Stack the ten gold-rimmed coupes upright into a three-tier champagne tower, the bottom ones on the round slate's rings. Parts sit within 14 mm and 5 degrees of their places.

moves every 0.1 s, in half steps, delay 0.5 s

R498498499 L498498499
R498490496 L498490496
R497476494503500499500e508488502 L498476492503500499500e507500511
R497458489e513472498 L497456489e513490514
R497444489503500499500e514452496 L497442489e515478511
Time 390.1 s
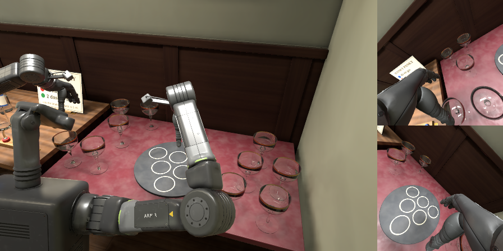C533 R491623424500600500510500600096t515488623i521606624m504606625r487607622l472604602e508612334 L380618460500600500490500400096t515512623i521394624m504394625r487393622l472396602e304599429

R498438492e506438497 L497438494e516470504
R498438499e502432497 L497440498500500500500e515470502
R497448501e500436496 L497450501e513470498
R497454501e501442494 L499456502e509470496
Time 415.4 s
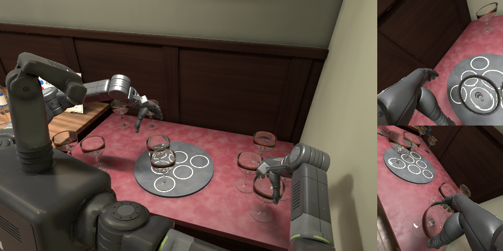C533 R558645386500600500479500598090t515493624i521600625m504598625r487594622l472594608e542613292 L454638466500600500439500421096t515519619i521388620m504387622r487386618l473392600e362610456

R405500577e513506583 L430504598e468502491
R407504578e509504590 L428506597e478498494
R407506578e505504597 L428502599
R410508578e498506605 L428504597
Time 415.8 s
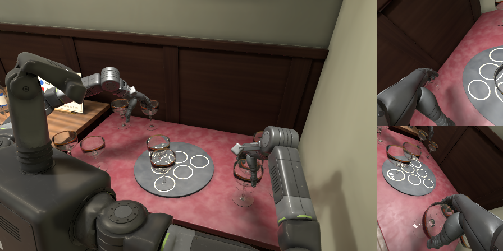C533 R543640397500600500479500598090t515493624i521600625m504598625r487594622l472594608e545613301 L441639486500600500438500421096t515519619i521388620m504387622r487386618l473392600e350612454

R412508574e492506603 L431504597
R418508571e487504596 L436504588
R425508563 L445504572
R433506556 L458502554
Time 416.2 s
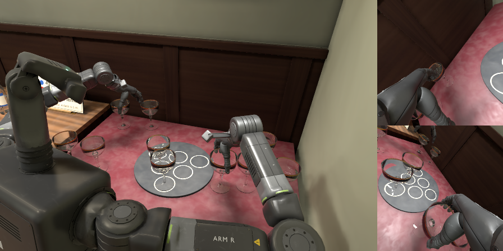C533 R525641413500600500479500598090t515493624i521600625m504598625r487594622l472594608e547615317 L427640505500600500438500421096t515519619i521388620m504387622r487386618l473392600e344613453

R444506546t499511502r501498500 L472502533
R456504537 L482502520
R469502526
R482500515 L497498501
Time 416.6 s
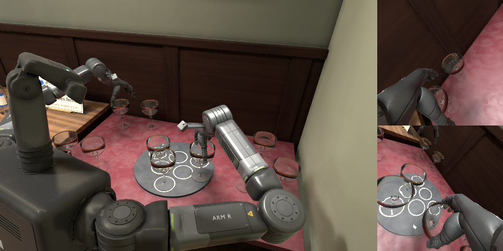C533 R507643428500600500479500598090t515493624i521600625m504598625r487594622l472594608e546616336 L414642525500600499438499421096t515519619i521388620m504387622r487386618l473392600e344613453

hold
hold
hold
hold
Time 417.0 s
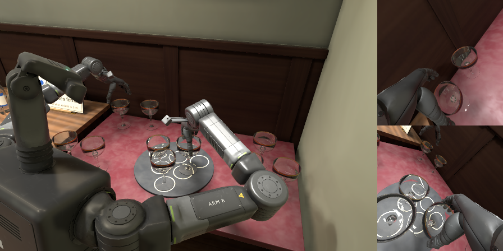C533 R496645438500600500479500598090t515493624i521600625m504598625r488593622l472594608e542616350 L407643533500600500438500421096t515519619i521388620m504387622r487386618l473392600e347613454

hold
R502498497 L502496497
L505496496
R502498497
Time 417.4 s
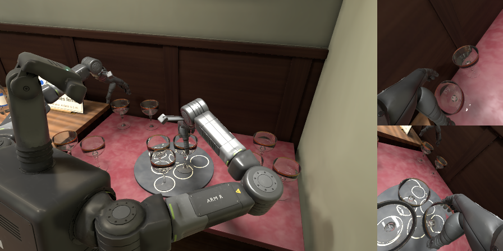C533 R493645441500600500479500598090t514493624i521599625m504597626r488593622l472594608e541617353 L406643534500600500438500421096t515519619i521388620m504387622r487386618l473392600e347613454

L502496497
hold
hold
R498504496 L499508497
R493510496t501511502r499498500 L501520498
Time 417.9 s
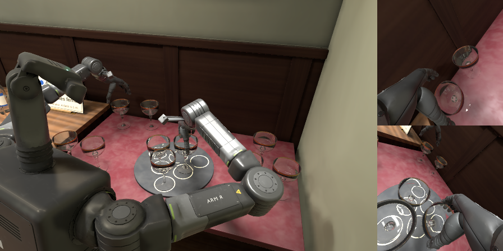C533 R494645440500600500479500598090t514493624i521599625m504597626r488593622l472594608e541617353 L407643534500600500438500421096t515519619i521388620m504387622r487386618l473392600e347613454

R490516494 L501532498
R489516496 L501534498t500496502i500503502m500504502r500503502l499505504
R491514495 L499534497t500491504i500508504m500509503r500508504l500509506
R496510495 L499530497t500488505i500512505m500513503r500512503l500511506
R499506497 L499520497t500490503i500512503m500511502r500512502
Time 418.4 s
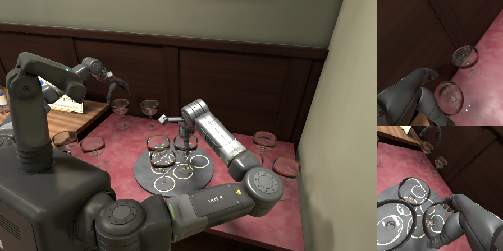C533 R493646440500600500479500598090t514493624i521599625m504597626r488593622l472594608e541617353 L407644534500600500438500421096t515519619i521388620m504387622r487386618l473392600e347613454

R501504498t500509502i499494501m500498500 L502512497t500491501i500508501r500511501
R501502498t500503501i500498501m500499500r500499500 L502506497t500504499i500501500m500505500r500506500
Rt500499500i500501500m500501500r500501500 Li500502501m501500500r500504500l500499500
Ri500501500m500502500r500502500l500501499 L499502497t500499500i500504501m501500500r500502500
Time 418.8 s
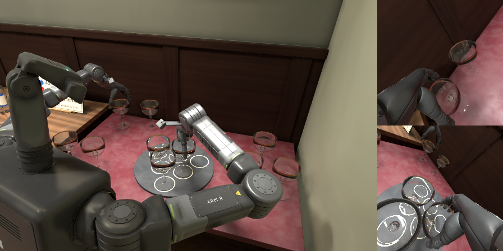C533 R491650440500600500479500598090t515493624i521599625m504597626r487593622l472594608e541619353 L407651534500600500438500421096t515514622i521393623m504393624r487392621l472399604e346617453

R499498497t500499500i500501500m500502500r500503500l500502499 Lt500490502i500507501
Rt500499500i500501500m500503500r500503500l500503499 Lt500488503m500503500
R499498497t500497499i500503499m500506500r500507500l500507497 L499498497
R499492497t500491496i500509496m500511497r500515497l499516491 Lt500487503i500511501m500508500r500506500l500505502
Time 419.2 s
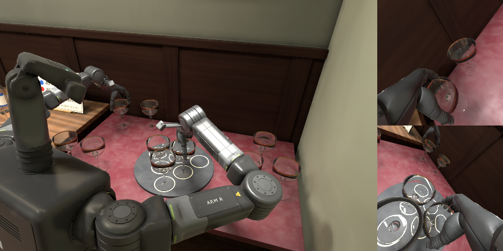C533 R492651440500600500479500598093t515491624i521601625m504597626r487593622l472594608e541620353 L407654534500600500439500421096t515511623i521399625m504402625r488405622l473406607e346618453

R501484498t500489494i500512494m500511496r501516496l500513492 Lm500507500r500501500
R501468498t500495497i500508496 Li499509501r500501500
R504456498i500501499l499506496e500474504
R517454494t502502501i500498501l499503498 L499494497
